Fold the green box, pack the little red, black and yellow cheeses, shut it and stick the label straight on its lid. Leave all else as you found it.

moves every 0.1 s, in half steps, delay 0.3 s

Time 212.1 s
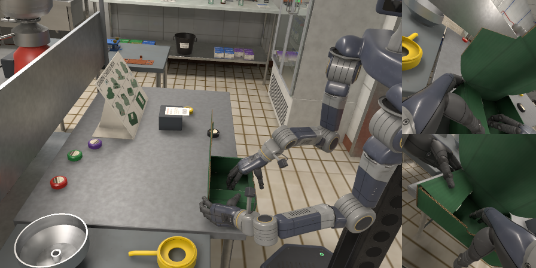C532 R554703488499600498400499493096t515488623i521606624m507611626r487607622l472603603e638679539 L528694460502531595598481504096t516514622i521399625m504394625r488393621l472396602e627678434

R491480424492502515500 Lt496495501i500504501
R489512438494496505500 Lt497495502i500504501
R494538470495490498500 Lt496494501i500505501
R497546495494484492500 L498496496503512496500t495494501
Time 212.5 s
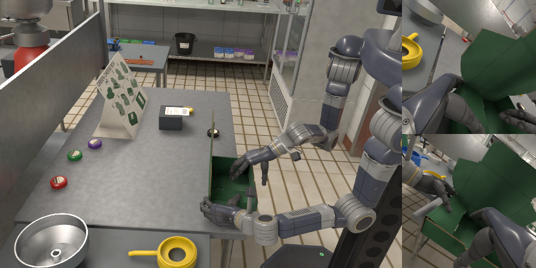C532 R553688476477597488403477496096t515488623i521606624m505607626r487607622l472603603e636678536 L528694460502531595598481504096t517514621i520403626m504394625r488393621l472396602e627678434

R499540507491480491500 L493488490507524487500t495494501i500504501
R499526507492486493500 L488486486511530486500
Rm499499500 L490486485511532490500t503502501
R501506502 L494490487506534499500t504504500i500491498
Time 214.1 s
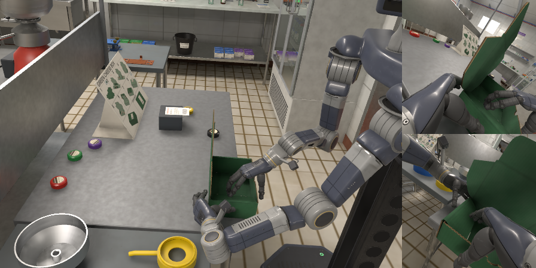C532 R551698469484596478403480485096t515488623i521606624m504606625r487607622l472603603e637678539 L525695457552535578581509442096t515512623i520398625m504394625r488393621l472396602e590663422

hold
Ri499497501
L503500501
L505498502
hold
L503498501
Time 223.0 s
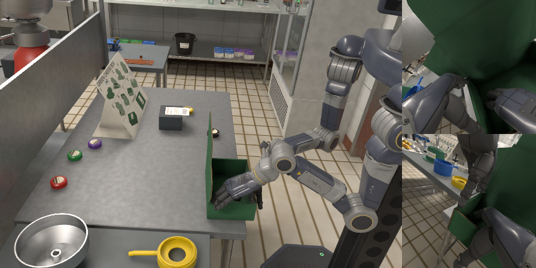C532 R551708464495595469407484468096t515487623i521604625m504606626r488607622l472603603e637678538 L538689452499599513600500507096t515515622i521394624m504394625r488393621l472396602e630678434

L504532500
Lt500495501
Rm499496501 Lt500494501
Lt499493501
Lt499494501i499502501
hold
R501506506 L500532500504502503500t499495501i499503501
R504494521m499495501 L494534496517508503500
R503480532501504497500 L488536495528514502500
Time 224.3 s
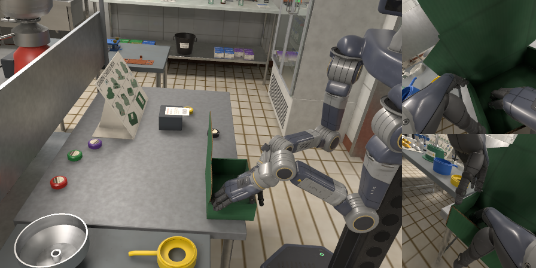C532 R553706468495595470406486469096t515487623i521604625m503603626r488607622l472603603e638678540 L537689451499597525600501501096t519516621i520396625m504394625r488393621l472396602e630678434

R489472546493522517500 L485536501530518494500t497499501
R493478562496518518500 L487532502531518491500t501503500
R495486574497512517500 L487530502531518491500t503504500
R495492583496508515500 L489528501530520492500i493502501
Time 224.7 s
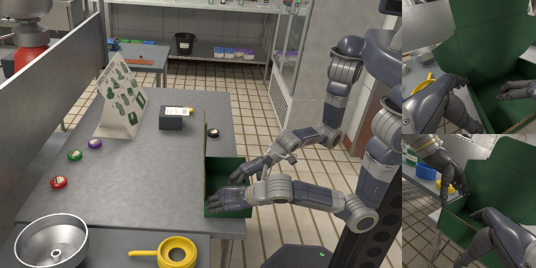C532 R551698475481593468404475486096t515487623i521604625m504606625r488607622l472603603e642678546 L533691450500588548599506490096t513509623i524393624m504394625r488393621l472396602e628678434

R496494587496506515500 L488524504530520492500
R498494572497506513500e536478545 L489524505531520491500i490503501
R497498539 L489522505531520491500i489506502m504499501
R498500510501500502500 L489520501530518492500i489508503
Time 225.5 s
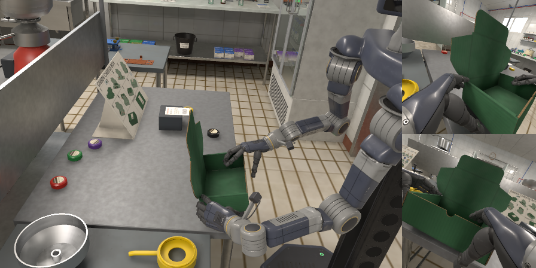C532 R548693500460586468410457499096t515487623i521604625m504606625r488607622l472603603e655672563 L526694450516555582594516470096t515512623i526390622m502396625r488393622l472396602e612675429

L518488473483470502500i503494498
L530482470481470503500i505492498
L555472468477472503500m499501500
L575464471474476502500
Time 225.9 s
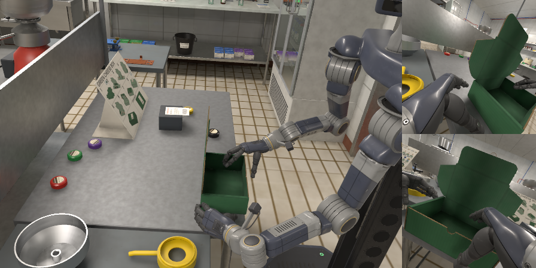C532 R548693500460586468409458499096t515487623i521604625m504606625r488607622l472605602e655672563 L526695445507553585596518481096t515512623i516401626m505392625r488393622l472396602e617677430

L579464483473480504500
L573470499473482509500
L560480521472486512500
L548486538470492517500
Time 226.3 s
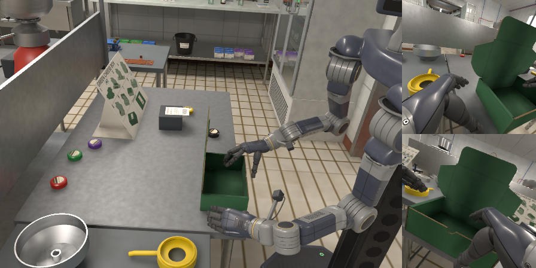C532 R548693500460586468409458499096t515487623i521604625m504606625r488607622l472605602e655672563 L536690439491565575598518496096t515512623i521395624m504394625r488393622l472396602e631679435

L541492546470494520500
L531500554471492519500
L515514566474492515500
L501526578475492513500e553472507
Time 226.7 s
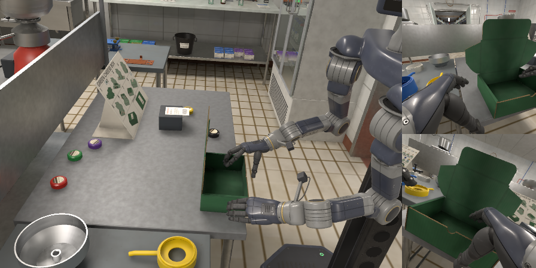C532 R548693500460586468409458499096t515487623i521604625m504606625r488607622l472605602e655672563 L550686443475580555596529503096t515512623i521394624m504394625r488393622l472396602e658674443

L485536586479490511500e526484516
L479534575485492510500e505494520
L487518542492498506500
L498504510496500502500
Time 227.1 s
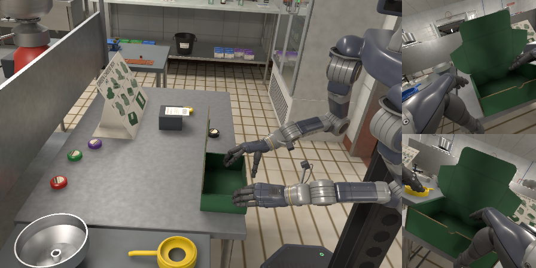C532 R548693500460586468410457499096t515487623i521604625m504606625r488607622l472605602e655672563 L552689455464585538592538502096t515512623i521394624m504394625r488393622l472396602e670668444

hold
hold
hold
R493500513500504500500 L487502511500502500500
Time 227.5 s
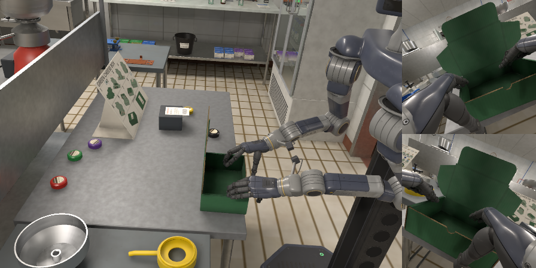C532 R548693500460586468409458499096t515487623i521604625m504606625r488607622l472605602e655672563 L549693465459586530591542502096t515512623i521394624m504394625r488393622l472396602e670668447

R485500523500506500500 L477500521500506500500
R481500525500506500500 L474500524500508500500
R480500523500506500500 L472500525500506500500
R473498518 L467500519
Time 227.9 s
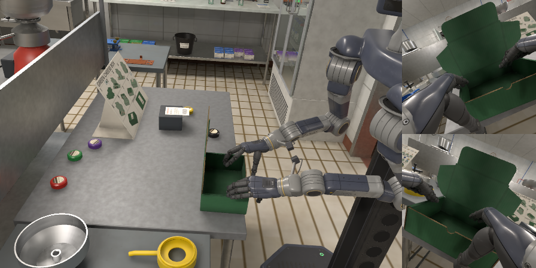C532 R548693501460586469409457500096t515487623i521604625m504606625r488607622l472605602e655672563 L548693466459586531591542501096t515512623i521394624m504394625r488393621l472396602e669668447

R462498510 L462498510
R451500500500498500500 L455498500
R447498493 L452498493500498500500
R468498494500498500500 L470500493500496500500
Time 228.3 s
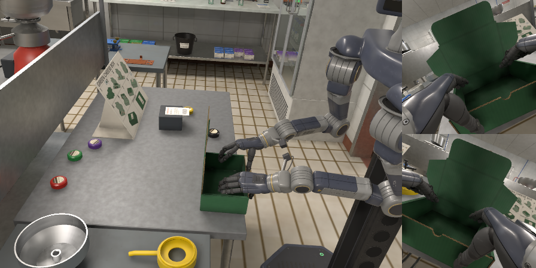C532 R541693506459586470409458503096t515487623i521604625m504606625r488607622l472605602e652674559 L540694472461586532591542497096t515512623i521394624m504394625r488393621l472396602e658674444

R490498498 L491498496
Rl500499500 L503496501501500502500
hold
hold
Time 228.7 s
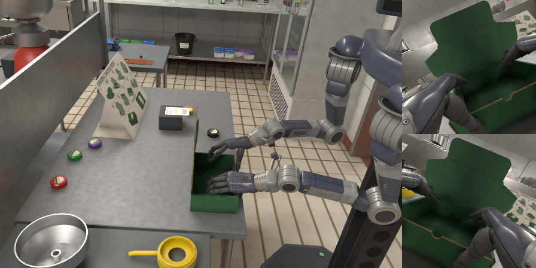C532 R532693505460586469409458502096t515487623i521604625m504606625r488607622l472605602e647677552 L532694471461587531591542498096t515512623i521394624m504394625r488393621l472396602e651676441

Rl500501500
hold
R508486503 L508484503
R520460508 L518458509
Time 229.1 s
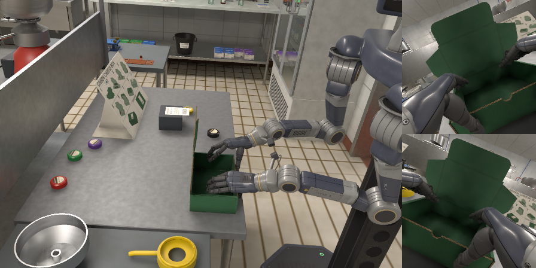C532 R532693505459586469409458502096t515487623i521604625m504606625r488607622l472604602e647677551 L532693471460586532591542499096t515512623i521394624m504394625r488393621l472396602e651676441

R521436519500502500500 L520430504502502499500
R512420532504502498500 L511410486506502495500
R501424551504502496500 L498404465510502488500
R491440572504502491500 L487408448514504484500
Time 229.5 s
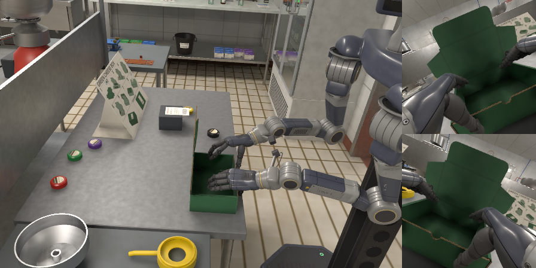C532 R535688507459586469409458502096t515487623i521604625m504606625r488607622l472605602e648676553 L534687472461586532591542498096t515512623i521394624m504394625r488393621l472396602e651676441

R488452587508504489500 L481414440517504480500
R488456591508504489500 L477416440519504479500
R488458593506502490500e402490399 L467418443519506479500e375470411
R488456593508502489500 L452424444518506478500
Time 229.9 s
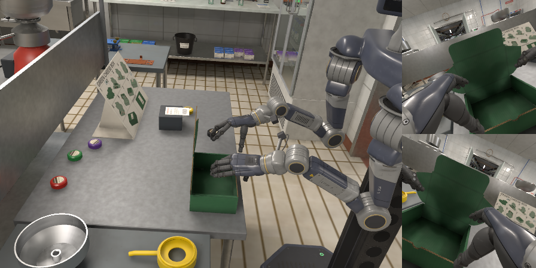C532 R534674518462588472408461503096t515487623i521604625m504606625r488607622l472605602e644678545 L533669465467586539594535500096t515512623i521394624m504394625r488393621l472396602e638678434

R488458591508504489500 L436432449520504477500
R486458592508504489500 L425438457521504479500
R488458593508502489500 L419444462520504481500
R489456595508504489500 L415446464520504481500
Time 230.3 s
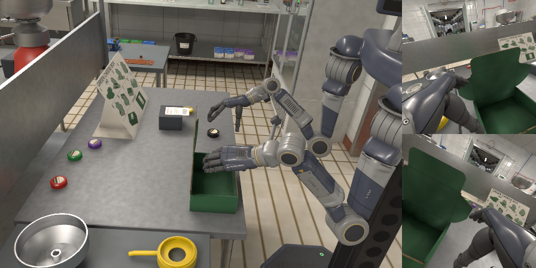C532 R531665538469592478405468503096t515487623i521604625m504606625r488607622l472605602e624676524 L526652453483584551598519500096t515512623i521394624m504394625r488393621l472396602e611673416

R489456595509504491500 L435458472515504486500
R489456595509504491500 L471480487
R489456595506504490500e423440556 L497496499500498500500
R488456593506504490500e434440560
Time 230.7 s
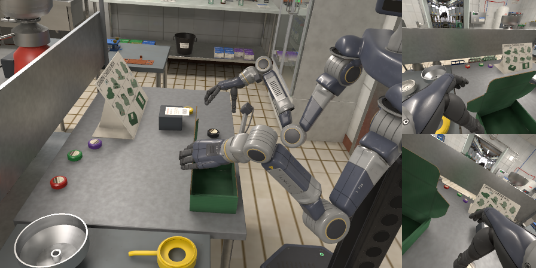C532 R528655559476596484403476504096t515487623i521604625m504606625r488607622l472605602e597665524 L508639444499576564600503498096t515512623i521394624m504394625r488393621l472396602e590657405

R488456593509504491500e446442567
R488458593509504491500
R488458591506504490500
R488458591506504490500
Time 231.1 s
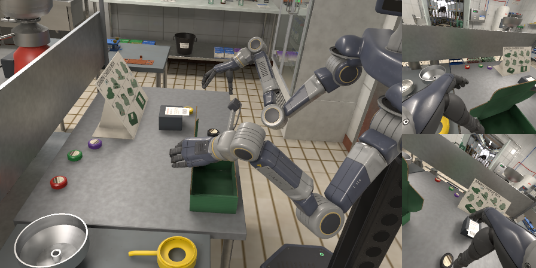C532 R525646580483598490402483505096t515487623i521604625m504606625r488607622l472605602e579653536 L505636442501575567600500498096t515512623i521394624m504394625r488393621l472396602e586653404

R488456591509504491500
R488456591509504491500
R490466570506502495500 L502498499
R496484533504502498500
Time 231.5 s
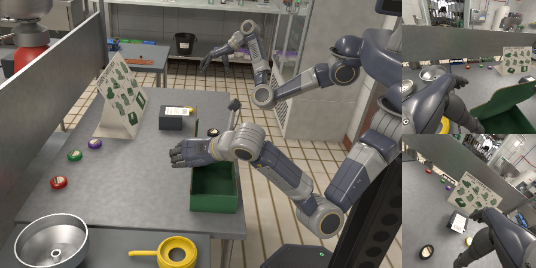C532 R522637601491599495401491507096t515487623i521604625m504606625r488607622l472605602e571640553 L504637442501575567600500498096t515512623i521394624m504394625r488393621l472396602e586654404

hold
hold
hold
hold
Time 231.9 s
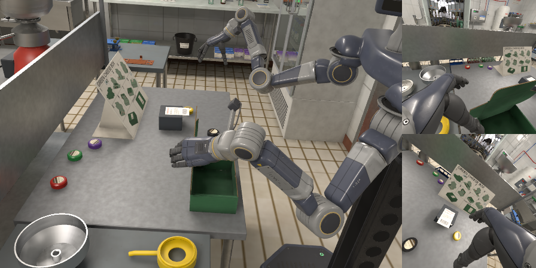C532 R520630616496600500400496509096t515487623i521604625m504606625r488607622l472605602e570629564 L504637443501575566600500498096t515512623i521394624m504394625r488393621l472396602e586653404

hold
Re508508512
Re521520528
Re527524536
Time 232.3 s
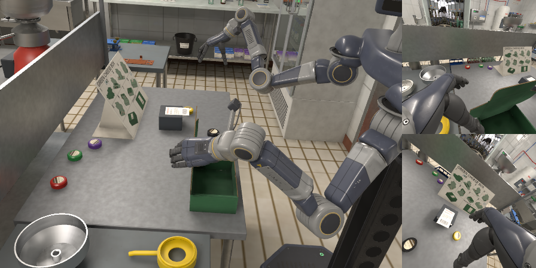C532 R520630616496600500401496509096t515487623i521604625m504606625r488607622l472605602e570630564 L504637442501575566600500498096t515512623i521394624m504394625r488393621l472396602e586653404

Re528520538
Re528518538
Re530516537
Re530512537
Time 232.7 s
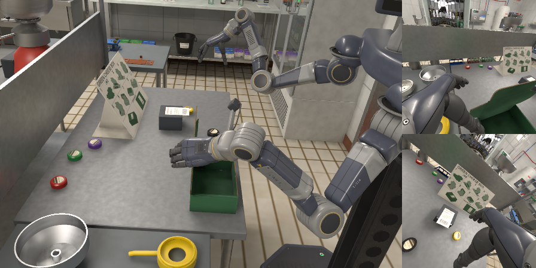C532 R520630616496600501401496509096t515487623i521604625m504606625r488607622l472605602e574633569 L504637442501575566600500498096t515512623i521394624m504394625r488393621l472396602e586653404

hold
hold
hold
B500499502
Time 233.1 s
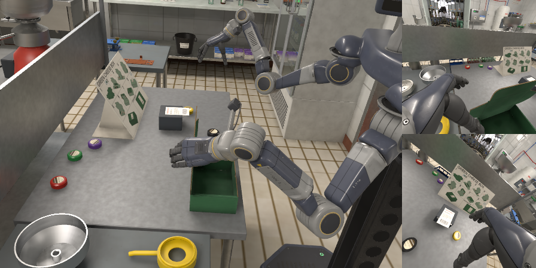C532 R520630616496600500400496509096t515487623i521604625m504606625r488607622l472605602e580637577 L504637442501575566600500498096t515512623i521394624m504394625r488393621l472396602e586653404

B502496508
B505491517
B508485526
B510480535
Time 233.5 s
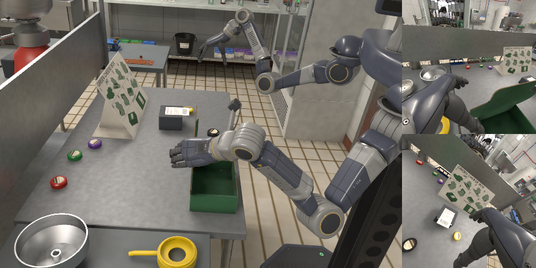C532 R519630615496600500400496508096t515487623i521604625m504606625r488607622l472605602e580637578 L505637441501575566600500499096t515512623i521394624m504394625r488393621l472396602e587653404

B512475543
B515471550
B517468557
B519466564
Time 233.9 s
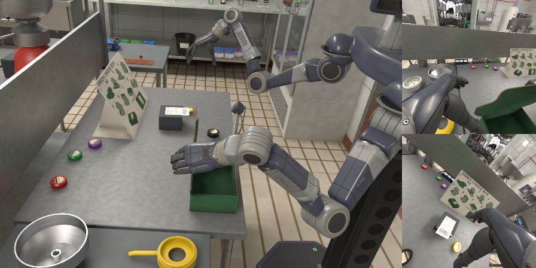C532 R501630608496600500400496498096t515487623i521604625m504606625r488607622l472605602e566637578 L506637435494575566600500509096t515512623i521394624m504394625r488393621l472396602e591653406

B521463569
B522460573
B523458576
B524457578
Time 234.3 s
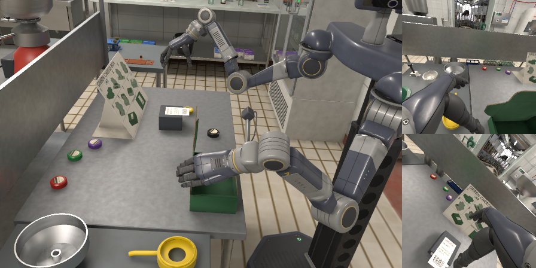C532 R477630595496600499402496481096t515487623i521604625m504606625r488607622l472605602e549637576 L510636424483575564597500526096t515512623i521394624m504394625r488393621l472396602e597653409

B524457579
B524457579
B524458578
B523459576
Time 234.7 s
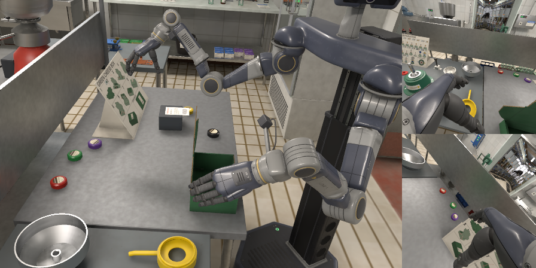C532 R441630565497600498410496456096t515487623i521604625m504606625r488607622l472605602e513637564 L519636409466575557586500550096t515512623i521394624m504394625r488393621l472396602e608653418

B522461572
B521463568
B519466562
B516469556
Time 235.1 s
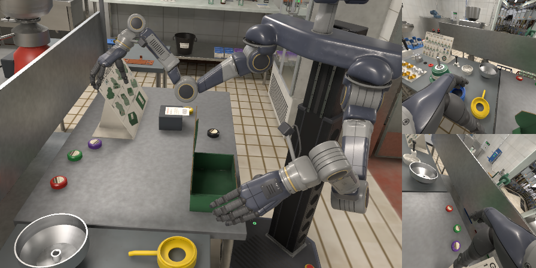C532 R418630530497600497423496436096t515487623i521604625m504606625r488607622l472605602e488637547 L530637397454575548572500569096t515512623i521394624m504394625r488393621l472396602e615653428

B514473549
B512477541
B509482532
B506487524
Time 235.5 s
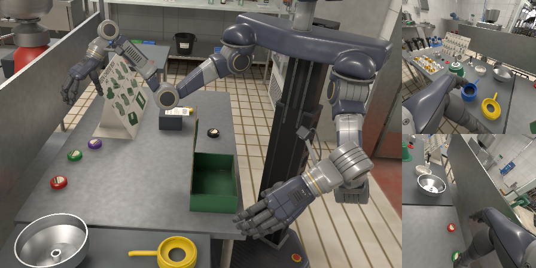C532 R407630502498600497436496423096t515487623i521604625m504606625r488607622l472605602e473637530 L540637390446575539559500581096t515512623i521394624m504394625r488393621l472396602e619654435

B504492515
hold
hold
hold
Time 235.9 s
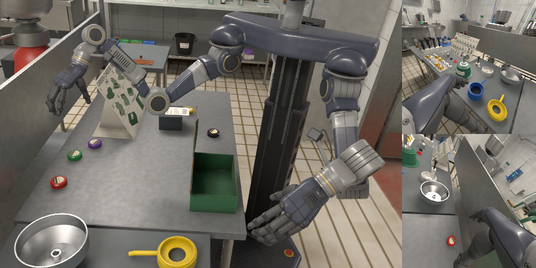C532 R403630489498600497442496419096t515487623i521604625m504606625r488607622l472605602e467637523 L545637388443575535553500585096t515512623i521394624m504394625r488393621l472396602e620654439

hold
hold
hold
R487542500500504500500t500508501i500492500m500491500r500492500l500494503
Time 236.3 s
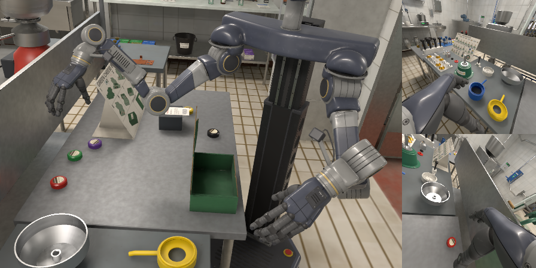C532 R404630489498600497442496419096t515487623i521604625m504606625r488607622l472605602e467637522 L546637388443575535552500585096t515512623i521394624m504394625r488393621l472396602e620654439

R473582496502506499500t500512501i500488500m500487500r500488500l501491505
R469600496502508499500t500513501i500488500m500488500r500488500
R467598496502508499500t500506500i500496500m500495500r500496500l500494503
R467598496502508499500t500503500i500498500r500495500
